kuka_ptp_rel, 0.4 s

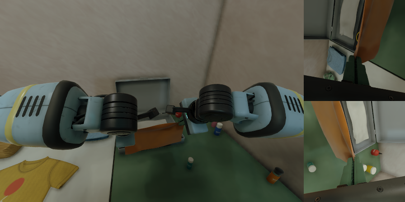R joints 126 46 -82 120 61 -84 -21, 567 -175 988, 64 5 -76, 76 6 65, 2. L joints 136 20 -93 111 65 -90 6, 546 39 984, 63 5 -78, -77 -6 -63, 3. Torso joints 345. Base. Head -7 28. Camera 225 -11 1274, 88 -11 -47, -12 -99 0

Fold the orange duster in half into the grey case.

R: PTP_REL {A1 -4.73, A2 -3.90, A3 -2.00, A4 -11.46, A5 -14.08, A6 11.30, A7 -2.66}
R: GRIP(4.9)
L: PTP_REL {A1 -2.79, A2 -2.10, A3 -5.49, A4 -10.25, A5 -14.25, A6 7.95, A7 -2.68}
L: GRIP(4.1)
SET_torso({t1 2.2})
